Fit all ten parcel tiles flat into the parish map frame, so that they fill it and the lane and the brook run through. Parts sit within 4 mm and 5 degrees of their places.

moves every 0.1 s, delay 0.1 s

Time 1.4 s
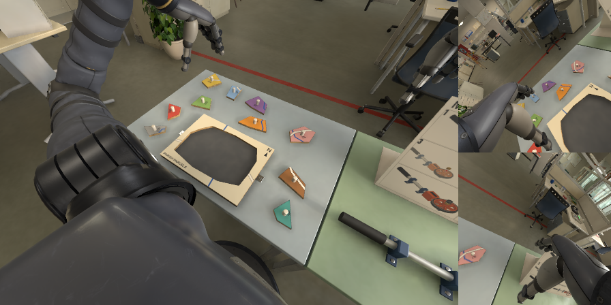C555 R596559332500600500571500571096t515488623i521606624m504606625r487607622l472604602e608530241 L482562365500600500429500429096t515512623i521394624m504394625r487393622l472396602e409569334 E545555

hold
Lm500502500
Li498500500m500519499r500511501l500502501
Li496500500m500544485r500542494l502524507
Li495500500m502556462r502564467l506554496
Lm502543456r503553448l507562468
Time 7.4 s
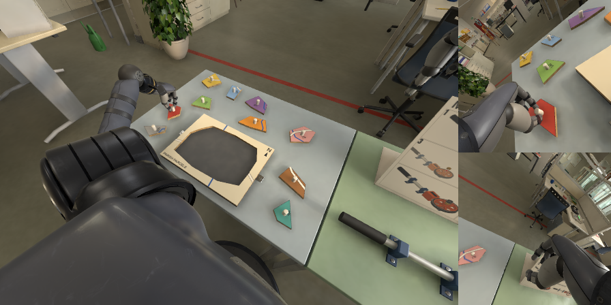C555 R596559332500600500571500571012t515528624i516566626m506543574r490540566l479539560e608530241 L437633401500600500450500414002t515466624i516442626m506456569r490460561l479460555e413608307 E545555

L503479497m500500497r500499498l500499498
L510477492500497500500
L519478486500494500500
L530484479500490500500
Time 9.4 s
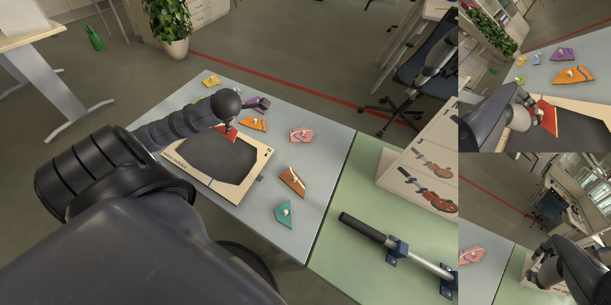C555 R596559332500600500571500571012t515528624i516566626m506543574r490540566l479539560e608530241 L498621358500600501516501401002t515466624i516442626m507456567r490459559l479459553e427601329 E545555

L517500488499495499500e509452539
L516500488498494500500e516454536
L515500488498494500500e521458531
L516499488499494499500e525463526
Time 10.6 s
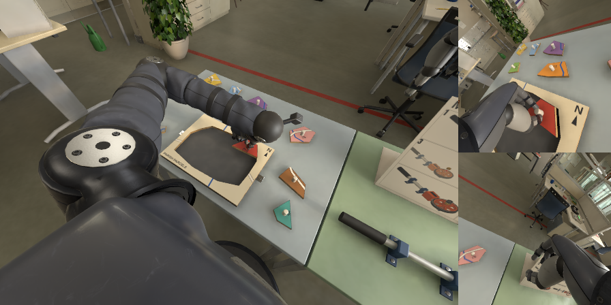C555 R596559332500600500571500571012t515528624i516566626m506543574r490540566l479539560e608530241 L515628345500600500536500407002t515466624i516442626m507456567r490459559l479459553e452568354 E545555

hold
hold
hold
L500500499501500501500
L499501499503501502500
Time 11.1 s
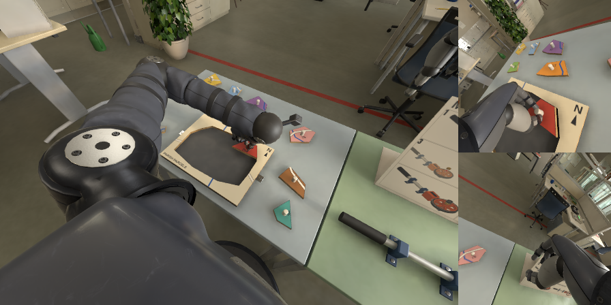C555 R596559332500600500571500571012t515528624i516566626m506543574r490540566l479539560e608530241 L515628345500600500536500407002t515466624i516442626m507456567r490459559l479459553e452569353 E545555

L499502499
L500503499
L500504499501500500500
L500505500
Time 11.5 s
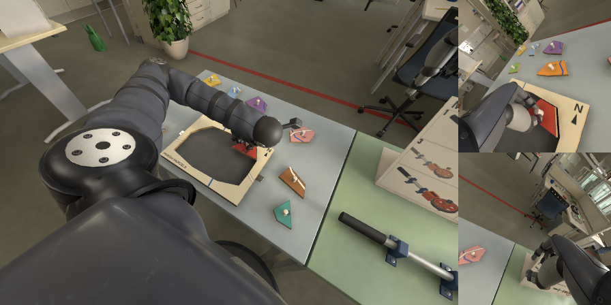C555 R596559332500600500571500571012t515528624i516566626m506543574r490540566l479539560e608530241 L515629345499600503535503406002t515466624i516442626m507456567r490459559l479459553e453570353 E545555

L500506500
L500506500
L501504500
L503503501t501494499i501506499r500499499
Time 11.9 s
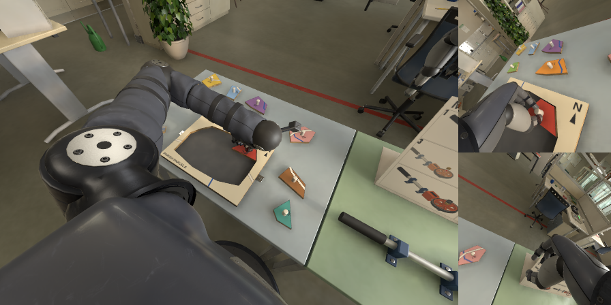C555 R596559332500600500571500571012t515528624i516566626m506543574r490540566l479539560e608530241 L515632345499600503535504407002t515466624i516442626m507456567r490459559l479459553e453571353 E545555

Lt500498500i500502500r500499500
L501499500t500501500i500499500r500501500
Lt500502500i500498500r500501500
Lt501503499i500497499
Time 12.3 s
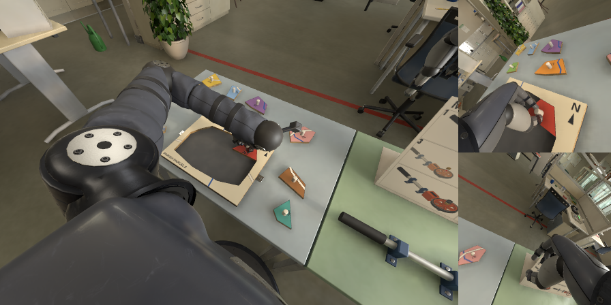C555 R596559332500600500571500571012t515528624i516566626m506543574r490540566l479539560e608530241 L515632345499600503535504407004t515467625i516440626m507456567r491460559l479459553e454571353 E545555

L500500500t500504499i499496499
Lt500506500i499494500m500500502r500500503l500501502
Lt500504500m500499504r500500504
L500499500i500497500l501502503
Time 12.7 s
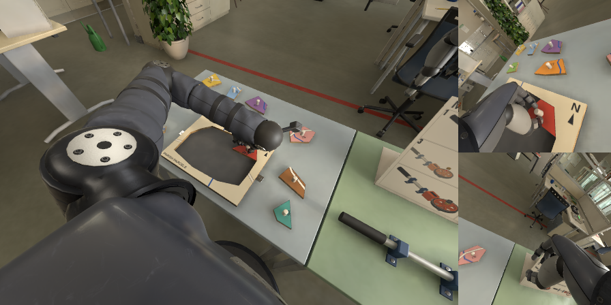C555 R596559332500600500571500571012t515528624i516566626m506543574r490540566l479539560e608530241 L515632346499600503535504407012t515473624i515435626m507456568r491460561l479460555e454571353 E545555

L500496500m500499503r499499503l500502503
L501491499m500500502r499500502
L506485495500501500500m500500502r500500502l500500502e509490503
L514482488499502500500r500500502e521483505
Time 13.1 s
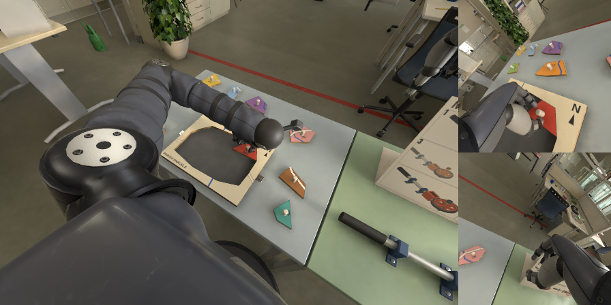C555 R596559332500600500571500571012t515528624i516566626m506543574r490540566l479539560e608530241 L517628345499600503535504406013t515473624i515434625m507456572r490460564l479462558e455569354 E545555

L528485478499504500500m500500502l500499501e541482504
L540490469499506500500r500500501l500500501e556480502
L549495462499507500500l500500501e571476495
L552499458498507500500m500501501e576470487
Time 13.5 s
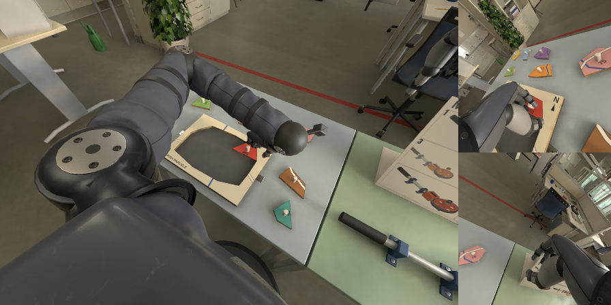C555 R596559332500600500571500571012t515528624i516566626m506543574r490540566l479539560e608530241 L532624332499600502527502404013t515473624i515434625m507456573r490460566l479461559e478560354 E545555

L550501460498507500500e572468480
L544502465499506499500e558479478
L532503475499505499500e538493482
L519504484e522500488
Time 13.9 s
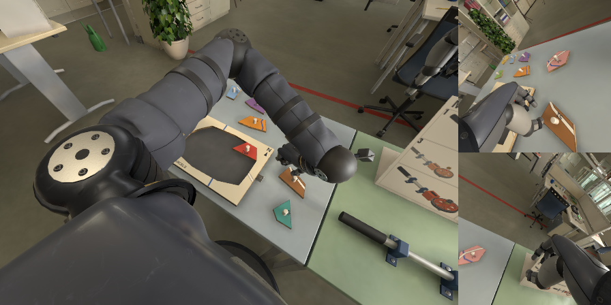C555 R596559332500600500571500571012t515528624i516566626m506543574r490540566l479539560e607530241 L551625318500600501519501402013t515473624i515434625m507457574r490460566l479461559e503551346 E545555

L509505493e509503495
L503504498
L500502500
L500501500
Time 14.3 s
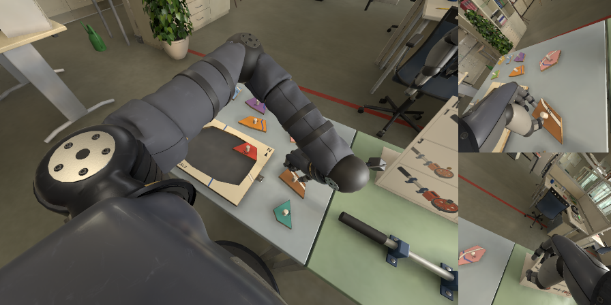C555 R596558332500600500571500571012t515528624i516566626m506543574r490540566l479539560e607530241 L553626316500600500518500402013t515473624i515434625m507457574r490460566l479461559e506552344 E545555

L500501500
hold
hold
hold
L499506500
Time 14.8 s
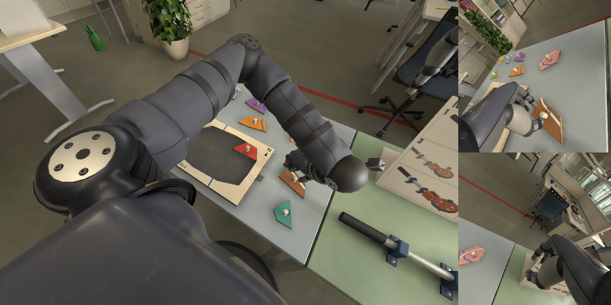C555 R596558332500600500571500571012t515528624i516566626m506543574r490540566l479539560e607530241 L553627316500600500518500402013t515473624i515434625m507457574r490460566l479461559e506552344 E545555

L498513500t500497500i500504500
L498517500t500496500i500505500
L499516500i500505500
L500510500t500496500i501506500
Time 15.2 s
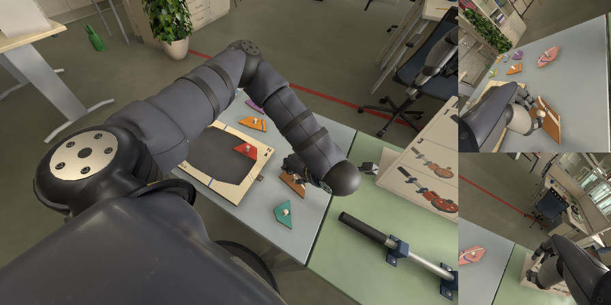C555 R596558332500600500571500571012t515528624i516566626m506543574r490540566l479539560e607530241 L553633316500600500518500402007t515470624i515438626m507457574r490460566l479461559e506556344 E545555

L500504500t500497500i501505500
L500501500t500497500i501506500
Lt500501500i500501499
Lt500496499i500505498m500500499r500500499l500499499
Lt500495499i500506498m500500497r500500497l501499498
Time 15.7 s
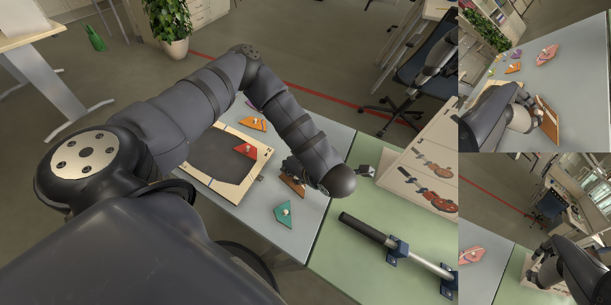C555 R596558332500600500571500571012t515528624i516566626m506543574r490540566l479539560e607530241 L553634316500600500518500402004t515468624i516442625m507457574r490460566l479461559e506557344 E545555

Ll501500497
L500495500t500494499i501505499m500500497r500500497l501500497
L500489500500501500500m500500497r500500497
L500482501500502500500m500500497r500500497l500499498
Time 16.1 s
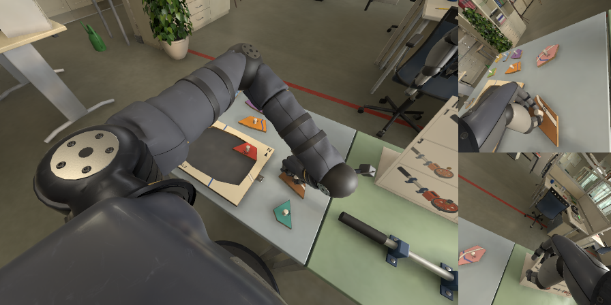C555 R596558332500600500571500571012t515528624i516566626m506543574r490540566l479539560e607530241 L553632316500600500517500402003t515467625i516443626m507456570r490460562l479461556e505556344 E545555

L499478502500504500500t501494498m500500497
L497478506500511500500e488478507
L496480510500519500500m500499498r500499498l500499499e480478510
L494486514500528500500e469478514
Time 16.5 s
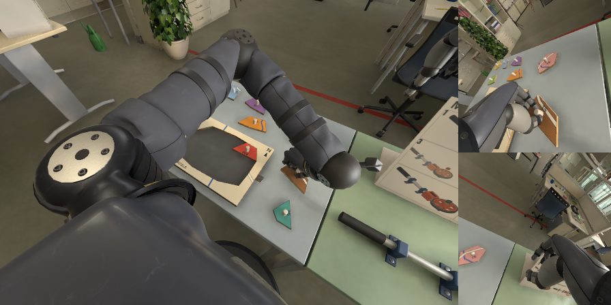C555 R596559332500600500571500571012t515528624i516566626m506543574r490540566l479539560e608531241 L552624319500600500501500400003t515467624i516442626m507456567r490459560l479460554e500548347 E545555

L491492517500535500500
L489495519500539500500
L486499518500541500500e438488515
L484499516500542500500e432490511
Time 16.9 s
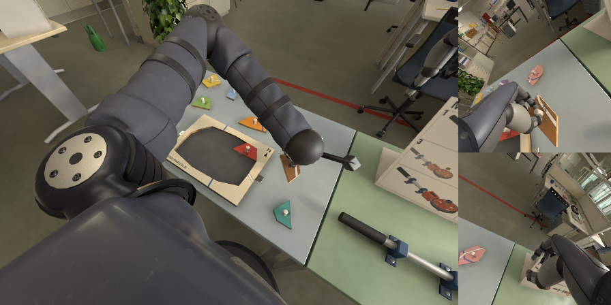C555 R596559332500600500571500571012t515528624i516566626m506543574r490540566l479539560e608530241 L547621326500600500448500414003t515467624i516442626m507455567r490459559l479459554e479541354 E545555

L483499514499542500500
L482500513499542500500e429505500
L480501512500542500500e435504495
L480500510500538499500e451495491
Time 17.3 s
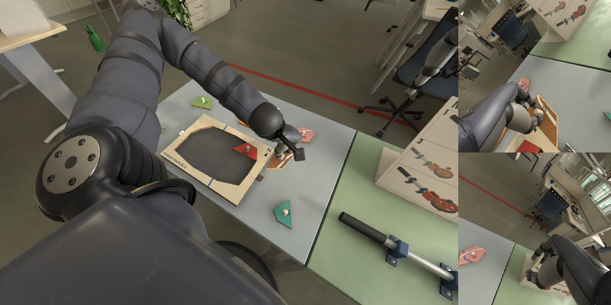C555 R596559332500600500571500571012t515528624i516566626m506543574r490540566l479539560e608530241 L539621331499600501408499461003t515467624i516442626m507455567r490459559l479459554e450541354 E545555

L482499507499534499500
L484500505499530500500
L486500504500525500500
L487500504500522500500e492490495
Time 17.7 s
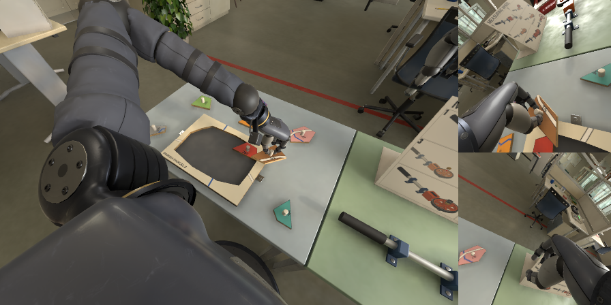C555 R596559332500600500571500571012t515528624i516566626m506543574r490540566l479539560e607530241 L532621334500600500400500505003t515467624i516442626m507455567r490459559l479459554e440535351 E545555

L487500504500521500500e487503497
L486500503500523500500e482518498
L482500501500527500500e479527497
L479500500500530500500e481528496
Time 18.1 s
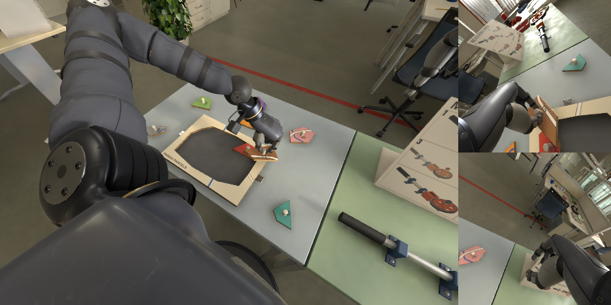C555 R596559332500600500571500571012t515528624i516566626m506543574r490540566l479539560e608531241 L526622335500600501408500538003t515467624i516442626m507455567r490459559l479459554e432541350 E545555

L476499500500532500500e486522496
L473499499500536500500e494511498
L474502498499534500500
L478506498499528501500
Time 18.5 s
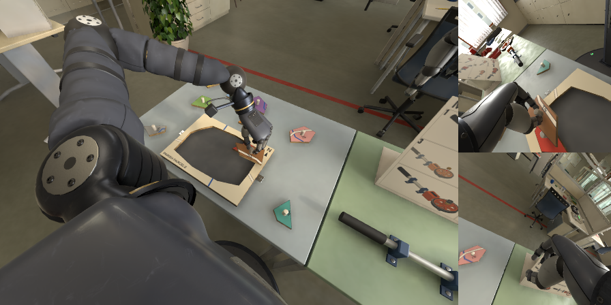C555 R596559332500600500571500571012t515528624i516566626m506543574r490540566l479539560e608530241 L515621335501600500436500577003t515467624i516442626m507455567r490459559l479459554e428547348 E545555

L485510498500520501500
L492512499500511500500
L496512499500505500500
L498511500
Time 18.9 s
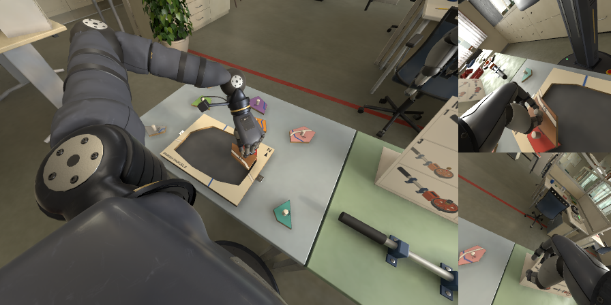C555 R596559332500600500571500571012t515528624i516566626m506543574r490540566l479539560e607530241 L511626334501600500453501588003t515467624i516442626m507455567r490459559l479459554e430548349 E545555

L500508500
L500504500
hold
hold
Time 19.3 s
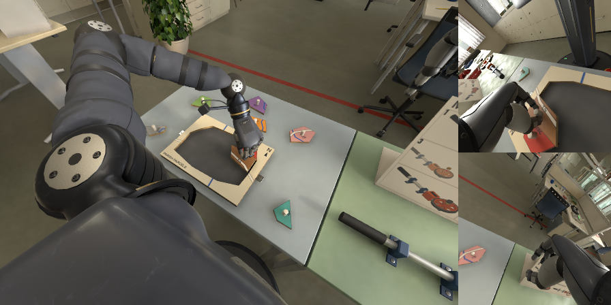C555 R596559332500600500571500571012t515528624i516566626m506543574r490540566l479539560e607530241 L511628334500600500453500588003t515467624i516442626m507455567r490459559l479459554e431549349 E545555

hold
L500501500499499499500
L500501500497498498500
L500502500497498499500
L500502500498499499500
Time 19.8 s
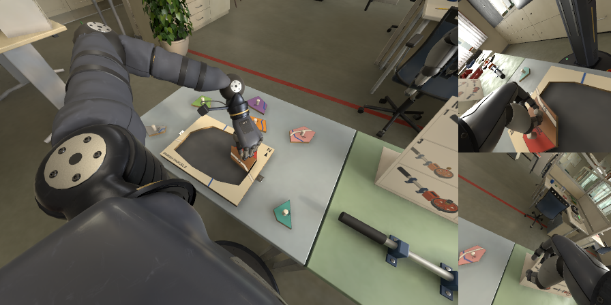C555 R596559332500600500571500571012t515528624i516566626m506543574r490540566l479539560e607530241 L511628334502600497451504587003t515467624i516442626m507455567r490459559l479459554e430550349 E545555

L500504499
L500505499
L500506500
L501506500
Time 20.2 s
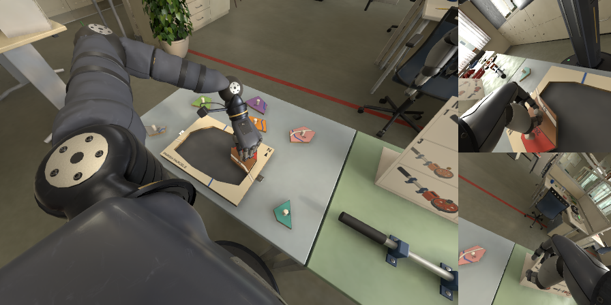C555 R596559332500600500571500571012t515528624i516566626m506543574r490540566l479539560e608530241 L511630334503600496451505587003t515467624i516442626m507455567r490459559l479459554e430550349 E545555

L502505500
L503503501t501496499i500504499
Lt500499500i500501500
L501499500t500501500i500499500
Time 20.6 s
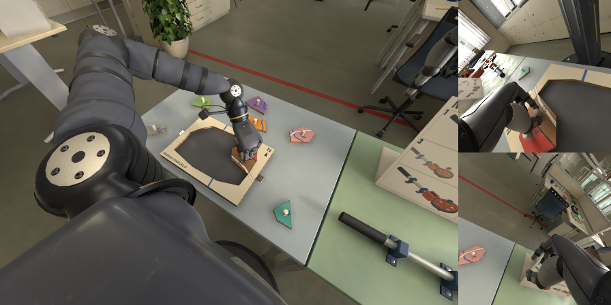C555 R596559332500600500571500571012t515528624i516566626m506543574r490540566l479539560e607530241 L511632334503600496451505587003t515467624i516442626m507455567r490459559l479459554e432551350 E545555

Lt500502500i500498500
Lt500503500i500497500
Lt500504500i500496500
Lt500504500i499493500m500500502r500500502l500500502
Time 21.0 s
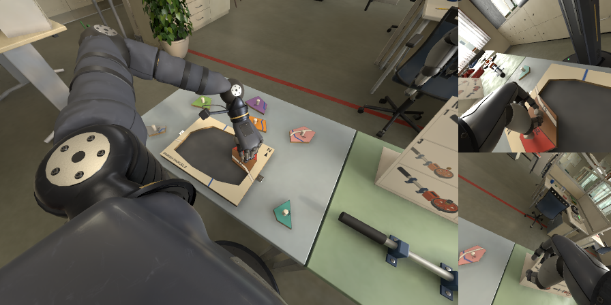C555 R596559332500600500571500571012t515528624i516566626m506543574r490540566l479539560e607530241 L512632334503600496451505587007t515470624i516440626m507455566r490459559l479459554e432551350 E545555

Lt500502500r500502503
Lm500502505r500502504
L500499500i500499499r500502503l501502503
L500496500m499501504r500500502
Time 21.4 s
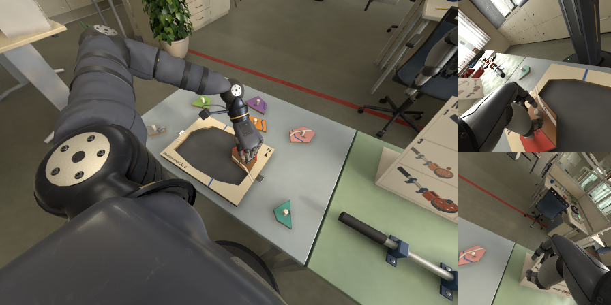C555 R596559332500600500571500571012t515528624i516566626m506543574r490540566l479539560e608530241 L512632334503600496451505587013t515473624i515434626m507457570r491461562l478459556e432551350 E545555

L500491501r500500502l500502503
L502485506500498500500m500500502l500500502e499494499
L504482513500496500500m500499502r500499501e499492499
L507485524500493501500r500499501
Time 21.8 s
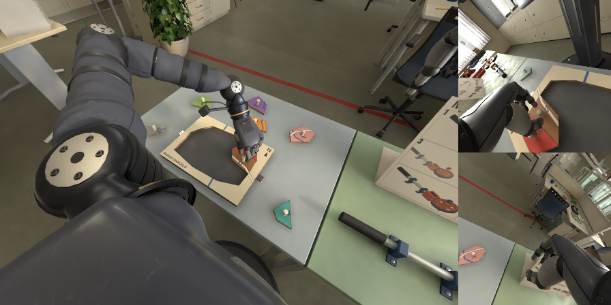C555 R596559332500600500571500571012t515528624i516566626m506543574r490540566l479539560e608531241 L512628336503600496449505586012t515473624i515434625m506457573r491461565l479461559e431549349 E545555

L511490536501490501500
L514495547501488501500
L516499553501486502500
L517500556502485502500e524498508
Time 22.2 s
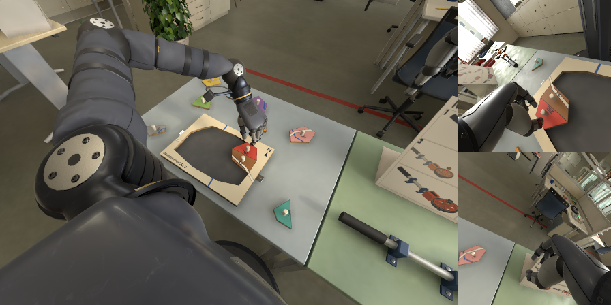C555 R596558332500600500571500571012t515528624i516566626m506543574r490540566l479539560e608530241 L517623353502600497437503577013t515473624i515434625m506456574r491460565l479461559e436548351 E545555

L517500555502485501500e526498508
L515501550502487500500e523501506
L512503542502489500500e520506505
L508505530502492501500e515510504
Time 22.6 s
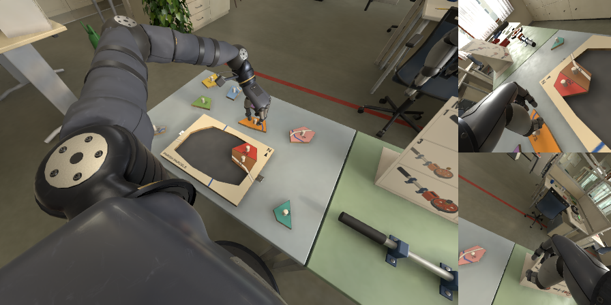C555 R596559332500600500571500571012t515528624i516566626m506543574r490540566l479539560e607530241 L523624375500600499422501563013t515473624i515434625m506456574r491460565l479461559e446549354 E545555

L505505518501494501500
L502505508
L501503502
hold
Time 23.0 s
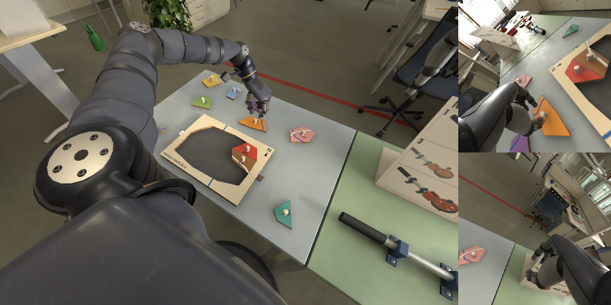C555 R596559332500600500571500571012t515528624i516566626m506543574r490540566l479539560e607530241 L525626382499600500418500557013t515473624i515434625m506456574r491460565l479461559e449551355 E545555

L500502499
hold
hold
hold
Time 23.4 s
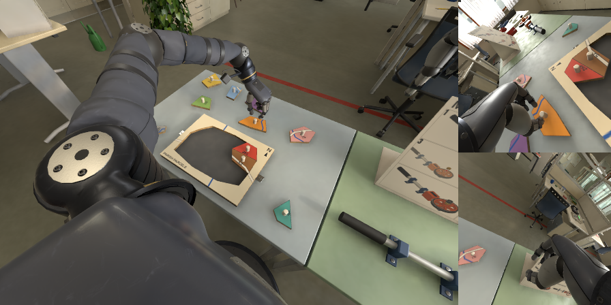C555 R596559332500600500571500571012t515528624i516566626m506543574r490540566l479539560e607530241 L525627382500600500418500557013t515473624i515434625m506456574r491460565l479461559e449552355 E545555

L500506500
L501513500t500496500i500502500
L501517500t500495500i500503500
L501515500
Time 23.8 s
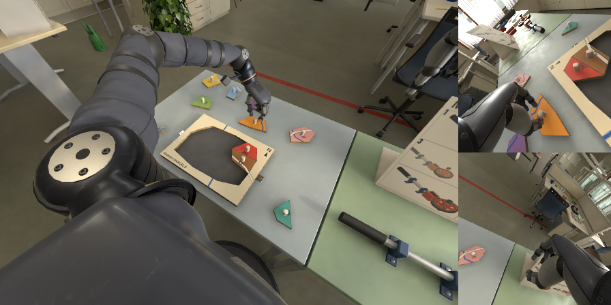C555 R596559332500600500571500571012t515528624i516566626m506543574r490540566l479539560e608530241 L526630382500600500418500557011t515471624i516434625m506456574r491460565l479461559e450554355 E545555

L500510500t500496500i500503500
L500505500t500496500i500503500
Lt500496500i500503500
Lt500496500i500504500
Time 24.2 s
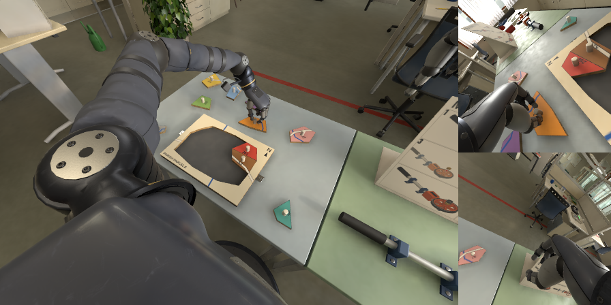C555 R596559332500600500571500571012t515528624i516566626m506543574r490540566l479539560e608530241 L526634382500600500418500557004t515466624i516438625m506456574r491460565l479461559e451556355 E545555

Lt500501500
Lt500497499i500503499m500500499
L500499500t500494498i500504498m500500497r499500498l500500498
L500495500r500500497
L500489500t501493498i501504499m500500497l500500497
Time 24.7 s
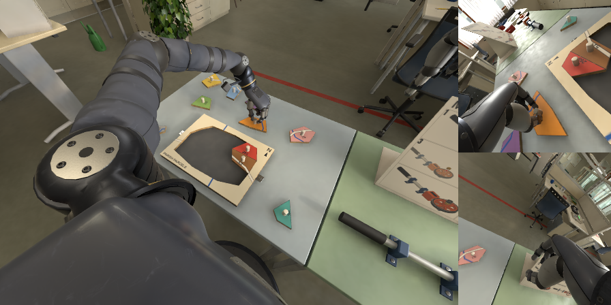C555 R596559332500600500571500571012t515528624i516566626m506543574r490540566l479539560e607530241 L526634382500600500418500557002t515465624i516439625m506456573r490460565l479461558e451555355 E545555

L499482499500499500500i501505499m500500497r500500497
L498477498500496500500m500500497r500500497l501499498e488487499
L496477497500489500500t500495499m500500497l501499498e481485496
L494480495500482500500e474486494
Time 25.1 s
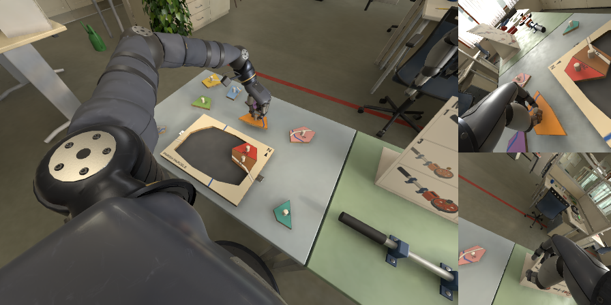C555 R596559332500600500571500571012t515528624i516566626m506543574r490540566l479539560e607530241 L525626382500600500415500553002t515464624i516439625m506456569r490460561l479460556e446551354 E545555

L491486493500474500500m500500497r500499499l500499498e465488490
L489492491500467500500e461491487
L488496490500466500500e466491487
L489498490500467499500r499499499
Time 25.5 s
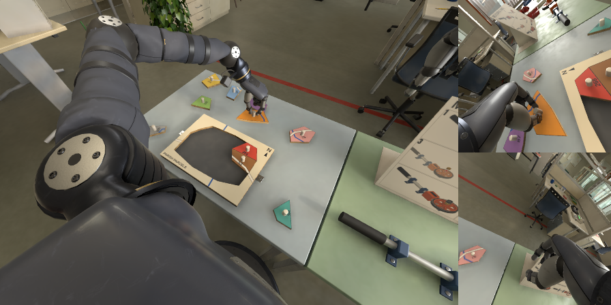C555 R596559332500600500571500571012t515528624i516566626m506543574r490540566l479539560e608530241 L521621379499600500401499515002t515464624i516439625m506456566r491459560l479459554e431546349 E545555

L491499491500469499500
L491500491499470500500e479505490
L491500491499471500500e481512491
L490500492500469500500e483514492
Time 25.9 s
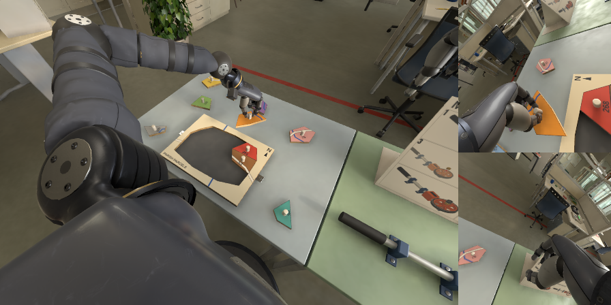C555 R596559332500600500571500571012t515528624i516566626m506543574r490540566l479539560e608530241 L517621375500600500405500470002t515464624i516439625m506456566r490459559l479459553e421548345 E545555

L490500492500467500500e489510494
L489499492500465500500e494507497
L489499491501462500500
L488499490501460501500
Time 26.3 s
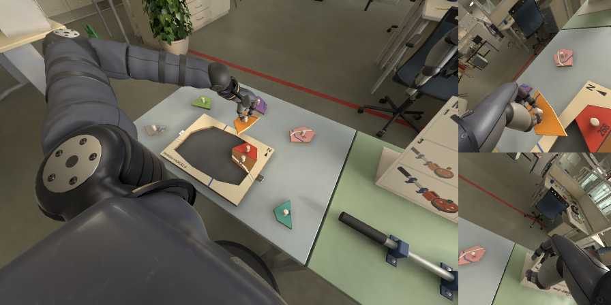C555 R596558332500600500571500571012t515528624i516566626m506543574r490540566l479539560e607530241 L512620371500600500430500429002t515464624i516439625m506456566r490459559l479459553e418550343 E545555

L488500490500459501500
L487500489500459500500
L487501489500459500500
L487500489500459501500
